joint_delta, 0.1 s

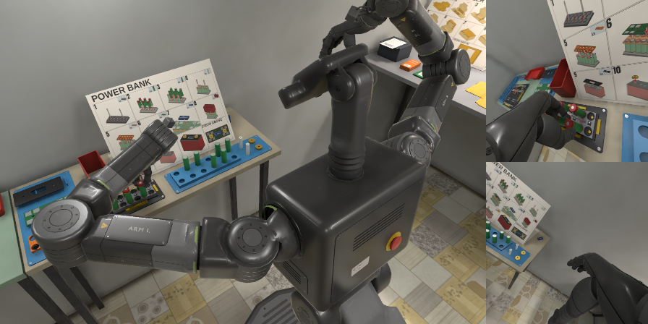R joints 138 68 -69 116 -79 110 -130, 360 -299 339, 0 0 -100, 100 0 0, 96, tips 15 -12 123, 21 106 124, 4 106 125, -13 107 122, -28 104 102. L joints 112 57 -99 116 60 -96 102, 508 298 73, 0 0 -100, -72 -69 0, 6, tips 15 -32 124, 15 -62 125, 6 -45 63, -10 -43 56, -22 -42 51. Torso joints 185. Base. Camera -220 412 761, 62 -40 -67, -56 -83 -2

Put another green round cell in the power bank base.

L508499507498509492494502t500502500i500499500m500501501r500500500l500500500 B500500500
